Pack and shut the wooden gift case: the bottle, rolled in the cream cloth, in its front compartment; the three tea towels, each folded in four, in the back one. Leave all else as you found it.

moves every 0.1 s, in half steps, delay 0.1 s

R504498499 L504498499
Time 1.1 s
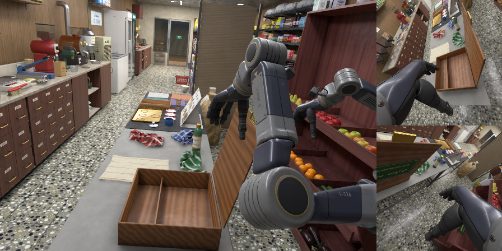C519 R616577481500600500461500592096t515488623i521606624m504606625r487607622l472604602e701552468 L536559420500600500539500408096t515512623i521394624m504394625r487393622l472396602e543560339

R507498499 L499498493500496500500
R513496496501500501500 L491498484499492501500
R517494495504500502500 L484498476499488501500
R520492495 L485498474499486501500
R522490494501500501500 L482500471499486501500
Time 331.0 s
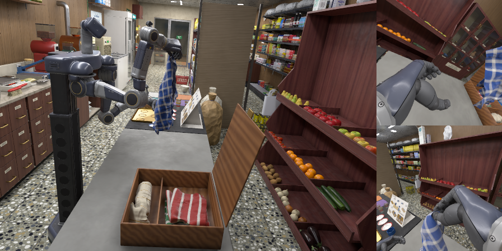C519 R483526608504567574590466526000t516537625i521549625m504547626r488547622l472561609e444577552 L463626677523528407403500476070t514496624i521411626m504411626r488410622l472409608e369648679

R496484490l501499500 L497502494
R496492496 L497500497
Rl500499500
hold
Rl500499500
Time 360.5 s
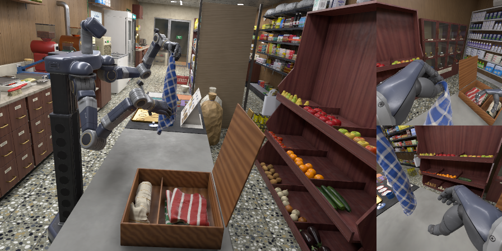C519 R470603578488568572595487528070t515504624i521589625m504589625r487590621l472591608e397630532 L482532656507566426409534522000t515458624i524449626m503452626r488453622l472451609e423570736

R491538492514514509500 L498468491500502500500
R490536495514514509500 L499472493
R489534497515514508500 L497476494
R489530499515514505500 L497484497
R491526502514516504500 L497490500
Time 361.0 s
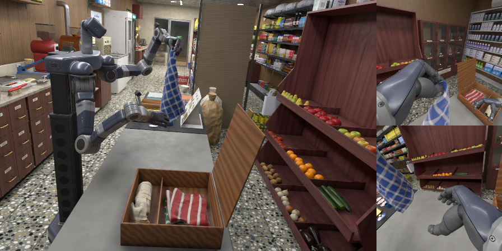C519 R468612577492557582599492515070t515504624i521589625m504589625r487590621l472591608e389637540 L482525655506567426409534523000t515458624i524449626m503452626r488453622l472451609e425565734

R491522505514516504500 L497494500
R491522508514514504500
R491520508513514502500 L497498500
R493520507513514502500
R493518507513514502500
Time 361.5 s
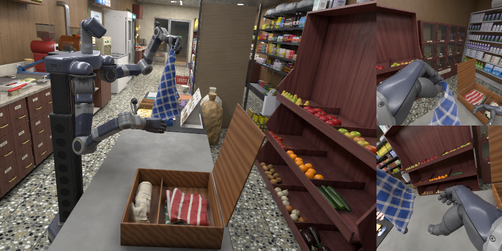C519 R466619579504544590600494499070t515504624i521589625m504589625r487590621l472591608e379645555 L482524654506567426409534523000t515458624i524449626m503452626r488453622l472451609e425564733

R493518507513514502500
R491516508513512502500
R493516507511512501500
R493514504511510501500
R491514505510510502500
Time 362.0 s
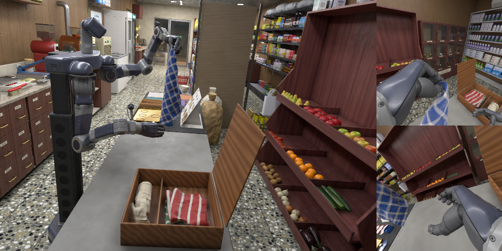C519 R465623581514534593599497486070t515504624i521589625m504589625r487590621l472591608e372648569 L482524654506566426409534523000t515458624i524449626m503452626r488453622l472451609e425564733

R494514505507510502500
R496512504507508502500
R494508503508506500500
R494508503506506500500
R496504501503504500500
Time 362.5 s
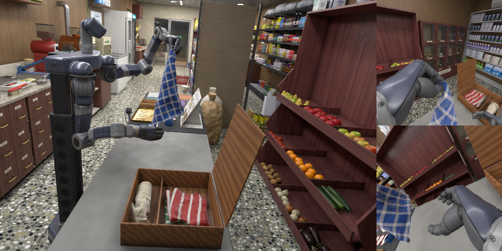C519 R464626582521526594598500478070t515504624i521589625m504589625r487590621l472591608e369648578 L482524654506566426409534523000t515458624i524449626m503452626r488453622l472451609e425564733

hold
hold
hold
R497500500
hold
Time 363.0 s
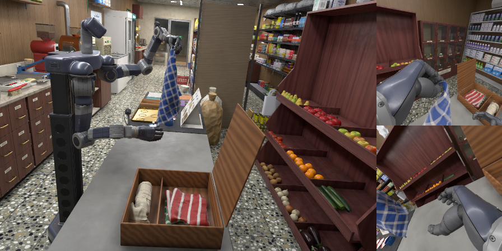C519 R464627582522526594597500477070t515504624i521589625m504589625r487590621l472591608e369648579 L482524654506566426409534523000t515458624i524449626m503452626r488453622l472451609e425564733

hold
hold
hold
hold
hold
